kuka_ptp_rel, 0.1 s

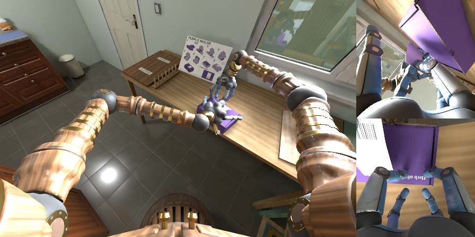R joints 37 79 -89 58 100 -92 23, 794 -285 905, -23 27 -94, 97 0 -24, 61, tips 0 -40 179, 41 -1 179, 0 41 179, -41 0 179. L joints 14 74 -107 113 1 -62 84, 652 -263 971, 70 -59 -40, -27 30 -91, 0, tips 0 7 178, 123 0 175, 0 -8 179, -116 0 177. Torso joints 320. Base. Head 0 52. Camera 111 -2 1558, 61 0 -79, 0 -100 0

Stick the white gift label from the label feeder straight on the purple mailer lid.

R: GRIP(62.1)
R: SET_thumb({thumb_x 0.0, thumb_y -1.4, thumb_z 0.2})
L: PTP_REL {A1 0.07, A2 -0.06, A3 -0.01, A4 -0.07, A5 -0.06, A6 0.12, A7 -0.03}
